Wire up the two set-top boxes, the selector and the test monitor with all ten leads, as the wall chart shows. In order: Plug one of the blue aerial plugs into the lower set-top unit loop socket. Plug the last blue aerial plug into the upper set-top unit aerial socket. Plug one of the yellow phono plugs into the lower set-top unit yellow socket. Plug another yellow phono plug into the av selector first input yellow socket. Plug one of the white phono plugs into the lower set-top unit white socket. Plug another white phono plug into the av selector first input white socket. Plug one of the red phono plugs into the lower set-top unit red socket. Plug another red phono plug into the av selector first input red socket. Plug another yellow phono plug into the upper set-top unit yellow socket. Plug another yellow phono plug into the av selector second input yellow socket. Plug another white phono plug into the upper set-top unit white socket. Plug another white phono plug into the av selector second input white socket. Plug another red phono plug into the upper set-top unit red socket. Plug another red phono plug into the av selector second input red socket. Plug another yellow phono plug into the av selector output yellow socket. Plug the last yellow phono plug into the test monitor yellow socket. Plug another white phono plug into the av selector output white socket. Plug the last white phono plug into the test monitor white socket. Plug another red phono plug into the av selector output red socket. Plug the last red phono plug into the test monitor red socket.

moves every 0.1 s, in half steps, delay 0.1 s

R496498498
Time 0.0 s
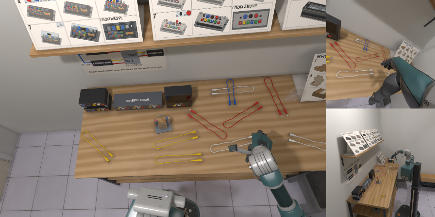C565 R569742312500600499539501592096t515488623i521606624m504606625r487607622l472604602e596737229

Rm500498500
Ri498500500m500481499r500489501l500498501
Ri496500500m500456485r500458494l502476507
Ri495500500m502445462r502437467l506446496
Rm502460457r503450448l507440468
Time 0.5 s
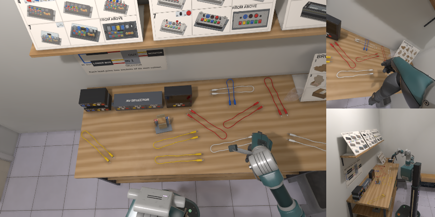C565 R569742312500600499539501592080t515488623i517606624m504560608r488561613l474576609e596737229

Ri498500500m502483470l505462455
Rl501489465
Rm500499494l500500486
Rm500500495r500501495l500501494
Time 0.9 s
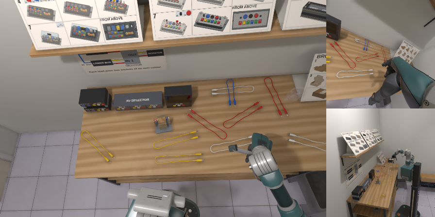C565 R569742312500600499539501592072t515488623i515605624m506543578r490539571l478538563e596737229

R497494500
R497482500e500484494
R497466500e500468494
R496452498e500460497
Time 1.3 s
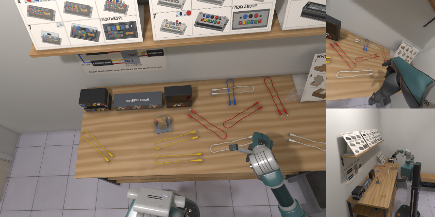C565 R569738312500600499539501592072t515488623i515606624m506544574r490540566l479539560e596733230

R496452498e500462500
R496456498e500464500
R496464498e502468496
R496462498e500462494
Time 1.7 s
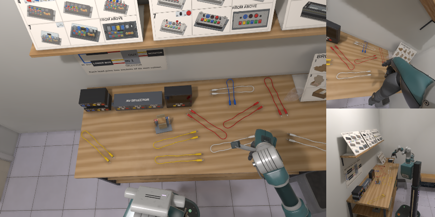C565 R569729312500600499539501592072t515488623i515606624m506544574r490540566l479539560e596725230

R497458500e500460494
R497460500e500464497
R496466498e500468494
R496476498e502472487
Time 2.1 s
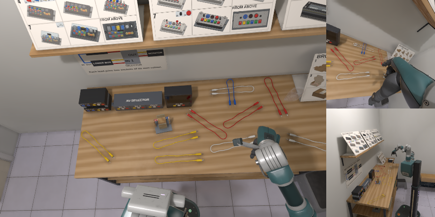C565 R569721312500600499539501592072t515488623i515606624m506544574r490540566l479539560e596717230

hold
hold
R499502499
hold
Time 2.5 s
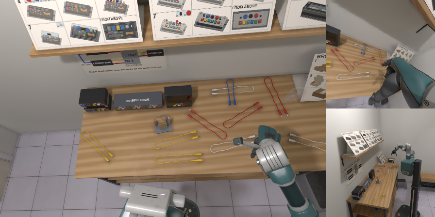C565 R569720312500600499539501592072t515488623i515606624m506544574r490540566l479539560e596715229

hold
B500499501
B498498504
B496495510
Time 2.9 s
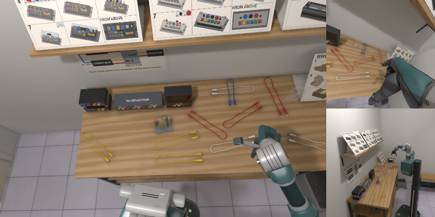C565 R569720312500600499539501592072t515488623i515606624m506544574r490540566l479539560e596715230

B493491516
B491487522
B489484527
B487481533
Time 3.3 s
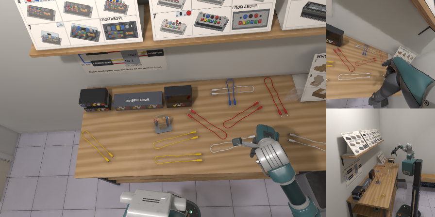C565 R567720313500600499533501594072t515488623i515606624m506543574r490540566l479539560e599715232

B485478538
B483475544
B482472548
B480470553
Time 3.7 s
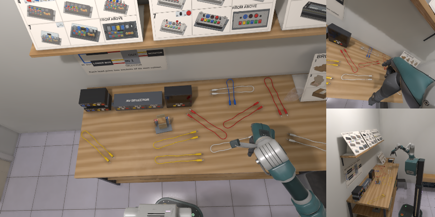C565 R563720314500600499521501598072t515488623i515606624m506544574r490540566l479539560e605715238

B479467557
B477464562
B475461566
B474460569
